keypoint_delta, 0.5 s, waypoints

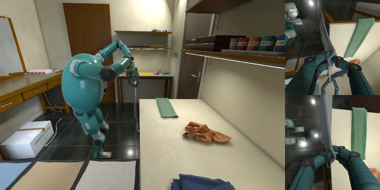R -59 326 1081, 26 95 18, 96 -27 3, 0, tips 0 -7 145, 12 4 147, -12 6 148. L -67 328 1312, 25 85 -47, 96 -27 3, 0, tips 0 4 145, 12 -5 147, -12 -1 145. Base. Camera 1347, 0 36 93, 100 -1 0

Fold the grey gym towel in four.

R544520500505500499504499499t500528483i500476486m500474485 L545519504504499501504500501t500472481i500525486m500519488
